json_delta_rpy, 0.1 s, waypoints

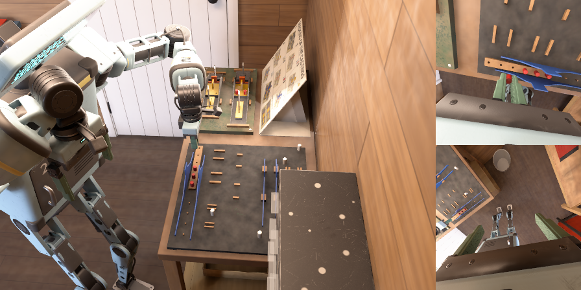R 396 -171 491, 0 0 -100, 0 -100 0, 110. L 321 326 103, 0 0 -100, 36 -93 0, 11. Base. Camera 919 -540 1124, -36 61 -70, 88 47 -5

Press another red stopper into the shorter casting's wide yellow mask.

{"right": {"position": {"x": -0.4, "y": 0.4, "z": -0.4}}, "left": {"position": {"x": -9.1, "y": 28.3, "z": 33.8}, "rotation": {"roll": 0.0, "pitch": -0.3, "yaw": -0.1}, "grip": 0.00}, "base": {"forward": 0.3, "left": -0.1, "turn_left": 0.0}}
